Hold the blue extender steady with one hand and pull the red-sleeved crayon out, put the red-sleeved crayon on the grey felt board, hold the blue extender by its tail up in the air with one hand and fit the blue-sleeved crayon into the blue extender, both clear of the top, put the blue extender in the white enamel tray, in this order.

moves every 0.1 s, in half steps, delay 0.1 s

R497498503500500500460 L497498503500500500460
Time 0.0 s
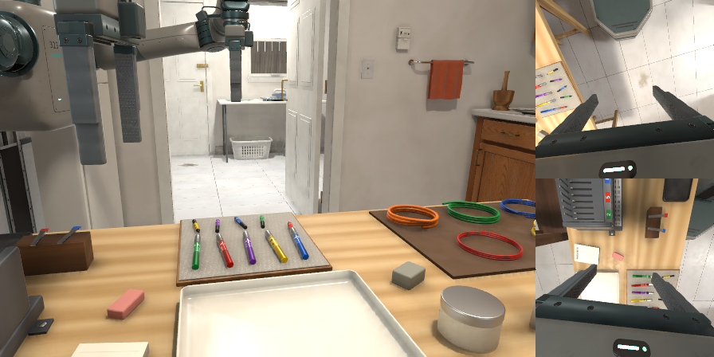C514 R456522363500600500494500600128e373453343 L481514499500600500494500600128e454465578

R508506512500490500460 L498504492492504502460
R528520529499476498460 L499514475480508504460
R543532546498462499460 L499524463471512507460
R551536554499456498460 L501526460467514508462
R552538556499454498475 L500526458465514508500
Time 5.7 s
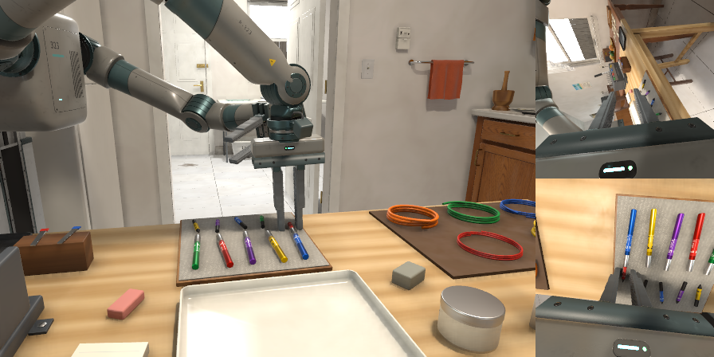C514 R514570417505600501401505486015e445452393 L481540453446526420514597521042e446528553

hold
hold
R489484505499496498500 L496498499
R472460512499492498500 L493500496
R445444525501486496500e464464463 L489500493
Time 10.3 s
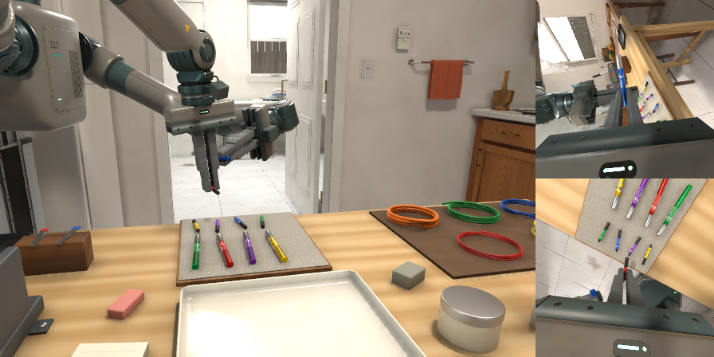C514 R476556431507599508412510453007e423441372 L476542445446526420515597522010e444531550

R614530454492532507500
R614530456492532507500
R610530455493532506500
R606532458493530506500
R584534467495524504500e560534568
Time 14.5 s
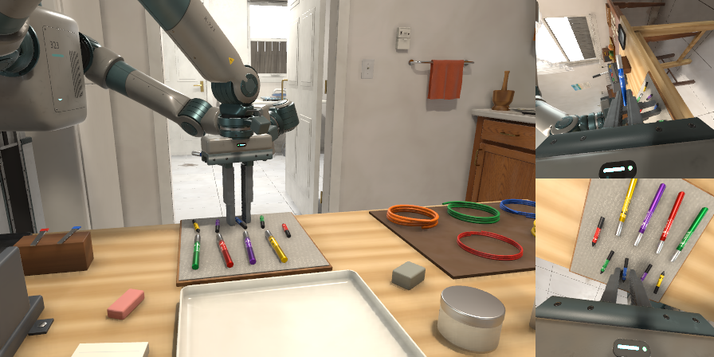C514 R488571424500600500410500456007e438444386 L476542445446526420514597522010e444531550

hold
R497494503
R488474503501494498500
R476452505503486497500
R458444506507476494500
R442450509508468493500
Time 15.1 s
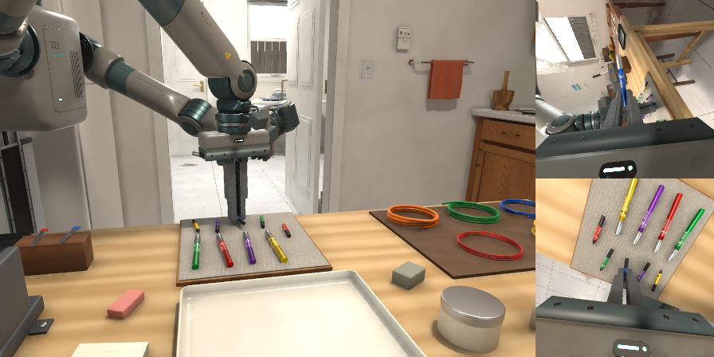C514 R487567424501600501412501453007e436442384 L476543445446526420514597522010e444531550

R432456510510464493500
R430458510510462493500
R428458511510460493500
R429458513510460493500
R429458513510460493500
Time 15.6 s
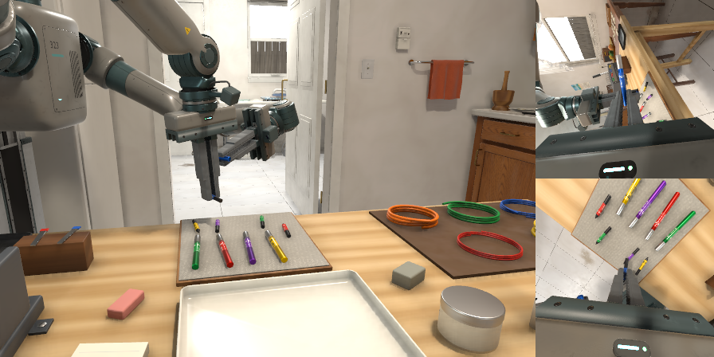C514 R473557426506599509428511432007e421438372 L476542445446526420514597522010e444531550

R428458511510460491500 L499496496500498500500
R428458511508460491500 L505498459500488500500
R428460511508462493500 L513498419500478500500
R433460512508462493500 L519498388500470500500
R440464509508466493500 L522496383499468498500
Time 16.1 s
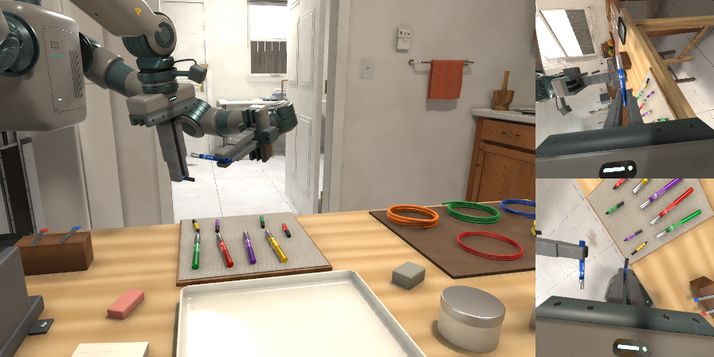C514 R457548428509598518453521414007e404440359 L477543439451526417513597523010e443531547

R470474503507474496500 L521496394499470498500
R495484497504486499500 L517496416498474499500
R510492497 L512496450498482501500
R506496500500498500500 L504498480
hold
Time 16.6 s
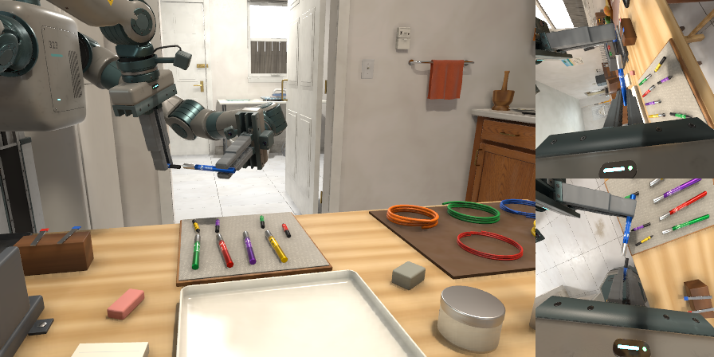C514 R451543428508597525469526408007e395444353 L481542417468526409509597524010e440532537

hold
hold
hold
hold
hold
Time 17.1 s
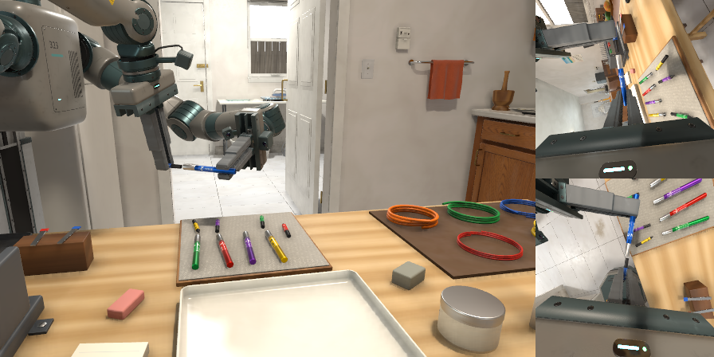C514 R452543428508597525470526408007e395444353 L482542417469525408508597524010e440532537

R500498500
hold
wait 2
R499498504
R502498506501500502500
R504498505
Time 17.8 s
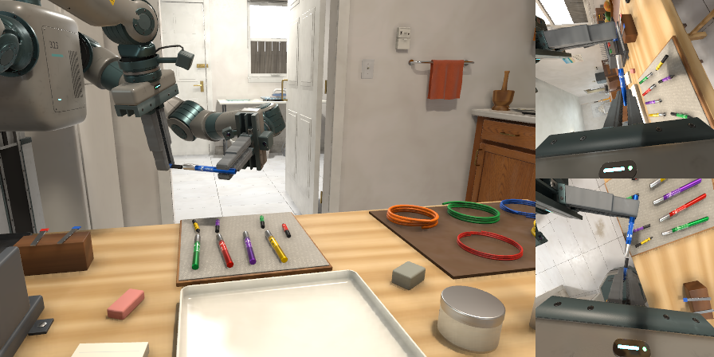C514 R452543428508597525470526408007e395444353 L482542417469525408508597524010e440532537

R503498503
R506498500
R508498498
hold
hold
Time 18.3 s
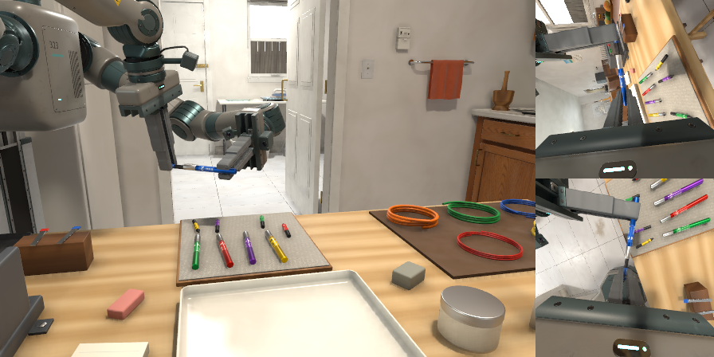C514 R453543428507597525469526408007e397444353 L482542417469526408508597524010e440532537

hold
hold
R508498498
R517498495 L495496504
R525498493499502498500 L491496505500502500500
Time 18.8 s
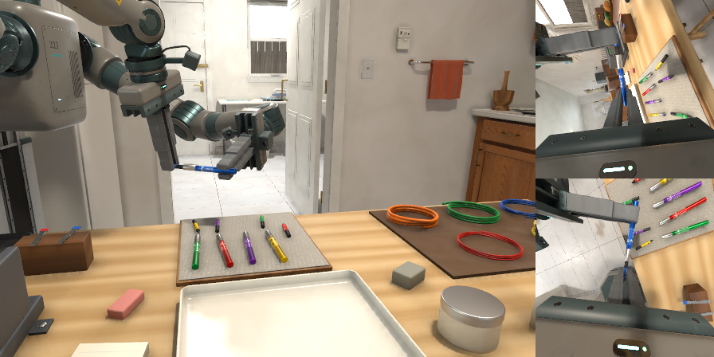C514 R455543428507596525469526408007e397444353 L482542417470526408508597524010e440532537

R527498492496502495500 L487498504501504502500
R521498494 L487498504501506502500
L482496503
R506496500499502498500 L488496501500504500500
R493496504 L496496499500500500500
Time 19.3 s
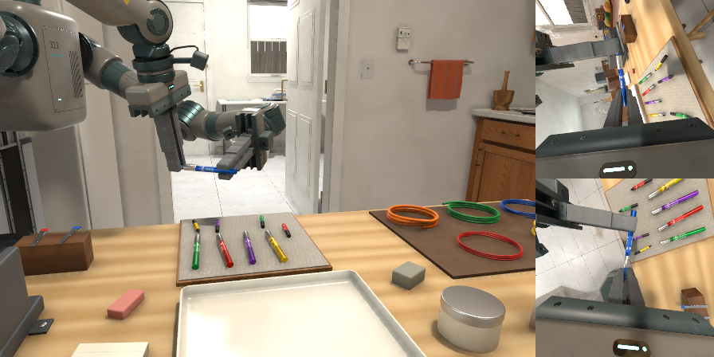C514 R458543427508597524470526408007e399443355 L482543417469526408508597524010e440532537

R491496505500500500500 L498496501
hold
hold
hold
R493498504501500502513
hold
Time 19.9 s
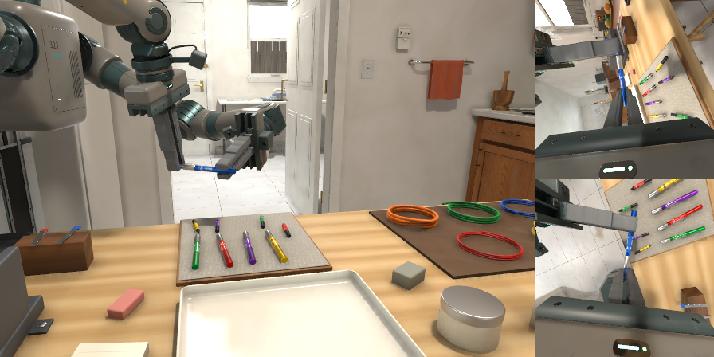C514 R458543427508597524469526408012e398443354 L481542417468526409508597524010e440532536

hold
hold
R508498498499500496500
R525498493497502488500
R540496486494504481500
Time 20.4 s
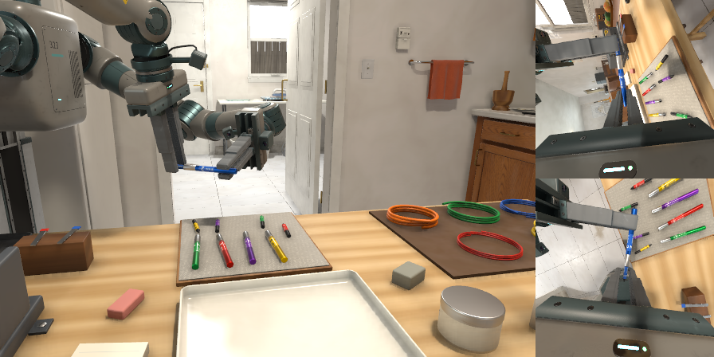C514 R458543427509597524469526408020e398443354 L482542417469526408508597524010e440532537

R547494484493506477500
R538494489494506481500
R521496494
R508496500498502494500
hold
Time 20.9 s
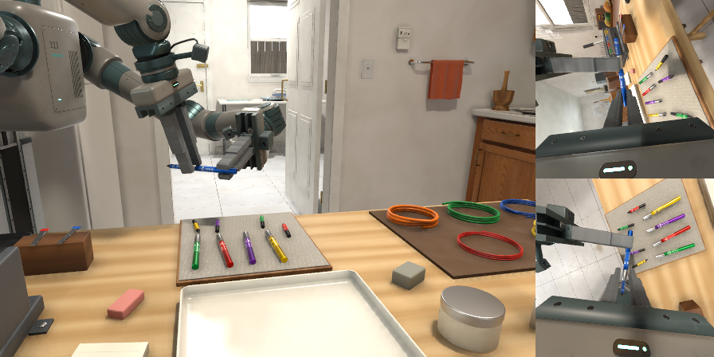C514 R466542424522596520469526408020e398442355 L482542417469526408508597524010e440532537

hold
R496498501
R496498501500500500480
hold
hold
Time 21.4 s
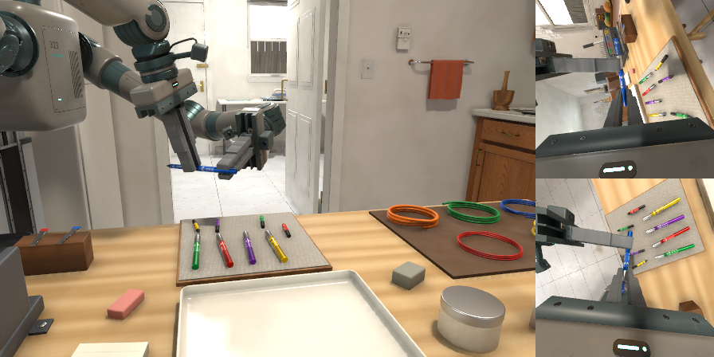C514 R466542424522595520469526408010e398442355 L482542417469526409508597525010e440532536

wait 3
L498498501499498498526
hold
hold
L497496503500500500500
R511502480496500501500 L501492518
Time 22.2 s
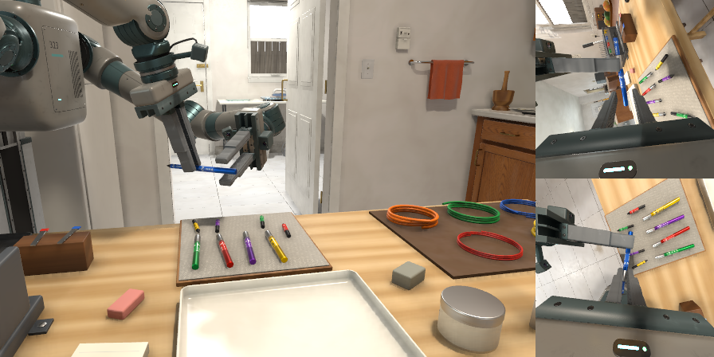C514 R466542424522595520469526409010e398442355 L482542417470526408509597524036e440532537

R530512439494500502500 L511486543
R548520402490500503500 L519480565
R557524383488500503500 L522478575
R560522380486500502500 L517480564
R560522380486500502500 L508486539
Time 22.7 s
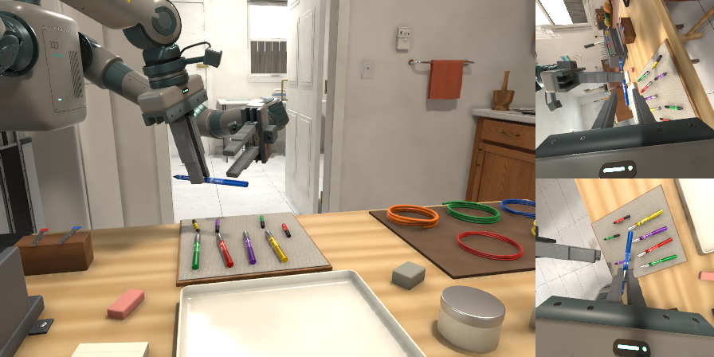C514 R474546409520597516469522407010e397446353 L485540426470526408508597525036e442532544

R558522380486500502500
R560522378488500501500
R560522378488500501500
R560520380486500502500
R560520380486500502500
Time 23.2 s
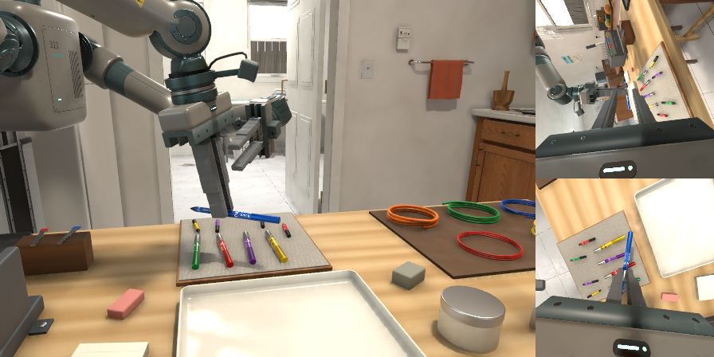C514 R487551382517598508469513406010e401450353 L486539430469526408508597525036e442532548

R561520382486500502500
R559522382488502501500
R558524385488502501500
R549536404488500501500
R533556436
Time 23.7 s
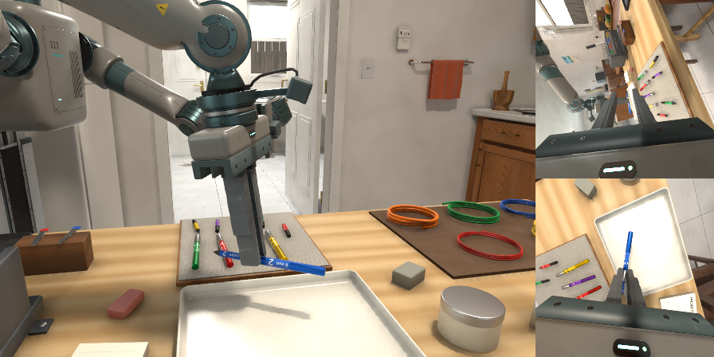C514 R500557355514599499468504405010e412456357 L486539430469526408508597525036e442532548

R518566468493500498500
R505562488e532532516
R500542500e528516517 L497496503
R499520502e520510513
Re513506509
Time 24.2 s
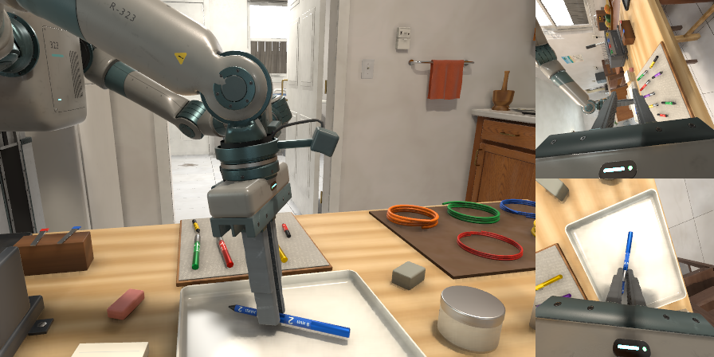C514 R505570346514599495468500405010e421463361 L486539430469526408508597525036e442532548

hold
R497498503
hold
R497496503500500500516
hold
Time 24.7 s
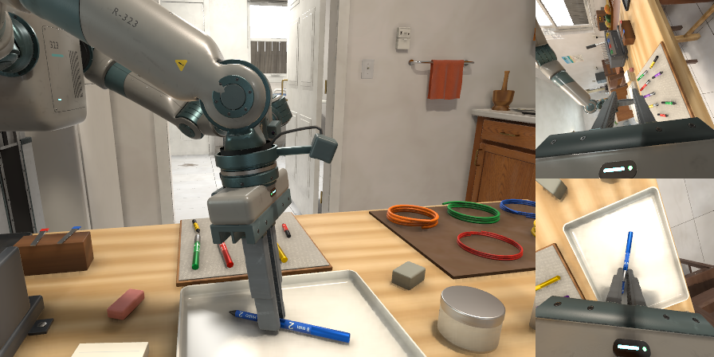C514 R505571346514599495468500405010e421463361 L486538430469526408508597525036e442532548

hold
hold
R497482503
R497456503
R499426502
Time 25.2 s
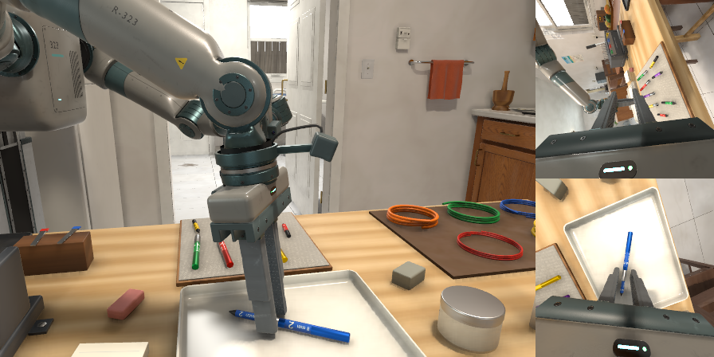C514 R505568346514599495468500405026e420462361 L486539430469526408508597525036e442532548

R496402501
R496390501
R496384501
R497404503
R497442503e500478508
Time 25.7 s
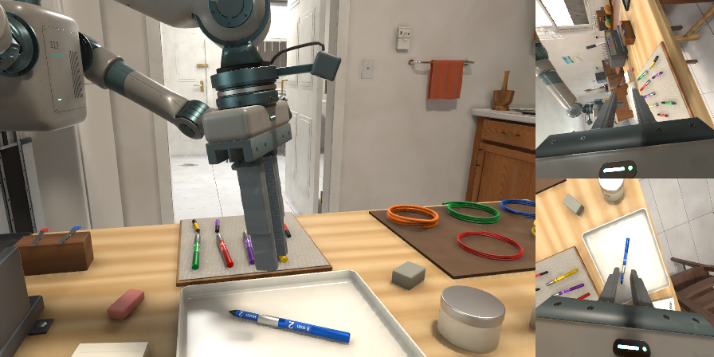C514 R505546346515599495468500405026e414452360 L486538431469526408508597524036e442532548

Re509490510
R498494501
hold
hold
R497496503
hold
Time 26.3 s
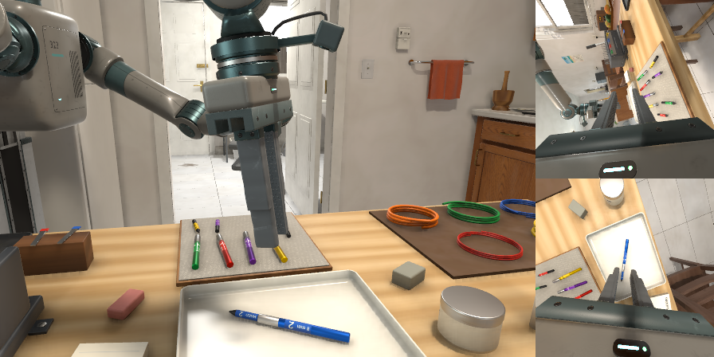C514 R505544346514599495468500405026e414450360 L486538430469526408508597525036e442532548

R497494505
hold
hold
hold
hold
hold
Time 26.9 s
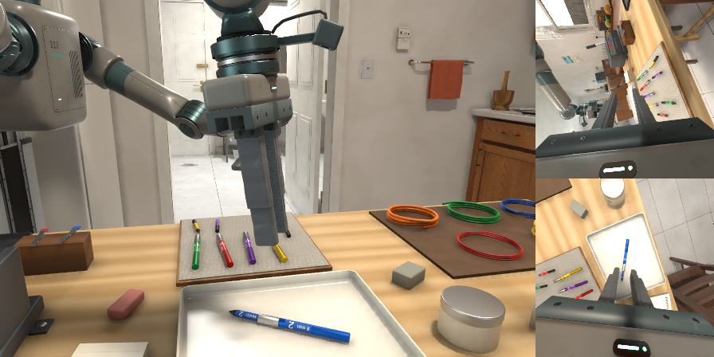C514 R505543346514599495468500405026e414450360 L486539430469526408508597525036e442532548

hold
hold
hold
hold
hold
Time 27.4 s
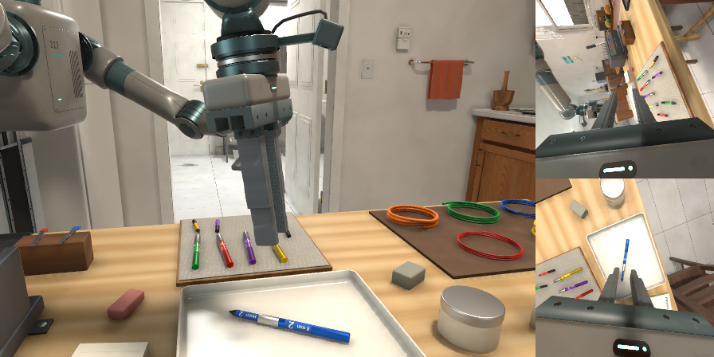C514 R505543346514599495468500405026e414450360 L486539430469526408508597525036e442532548

done
